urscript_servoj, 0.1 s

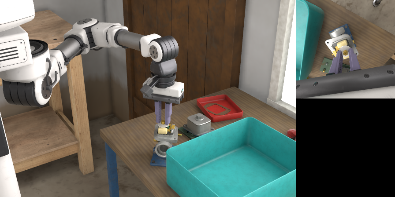R joints -46 93 81 129 81 96 59, 588 -116 135, -1 1 -100, -61 79 2, 17. Torso joints 615. Base. Camera 25 -997 758, 44 76 -47, 86 -52 -3
servoj([-0.7993, 1.6206, 1.4075, 2.2477, 1.4209, 1.6795, 1.0272])
rq_move(215)
set_torso([0.615])
set_base([0.000, 0.000, 0.0000])

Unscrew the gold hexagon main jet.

servoj([-0.7929, 1.5939, 1.3950, 2.2448, 1.4336, 1.7054, 1.5303])
set_base([0.000, 0.000, 0.0003])
